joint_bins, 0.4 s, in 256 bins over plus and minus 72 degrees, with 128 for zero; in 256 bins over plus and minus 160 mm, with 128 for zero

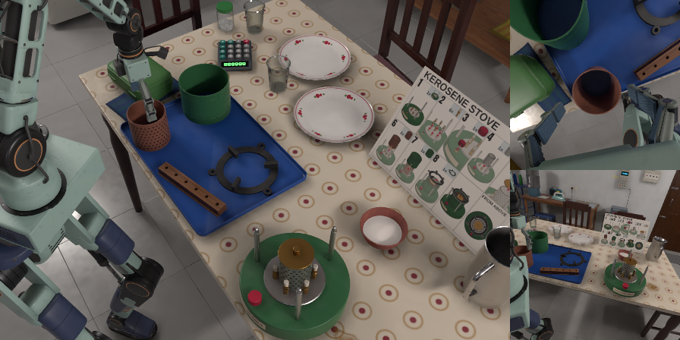R joints -82 28 5 117 -4 36 42, 54 428 903, 0 0 -100, 75 -66 0, 131. Torso joints 369. Base. Camera 803 -515 1958, -26 60 -76, 93 38 -2

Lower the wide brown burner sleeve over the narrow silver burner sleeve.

127 131 127 129 127 124 129 243 128 128 128 128
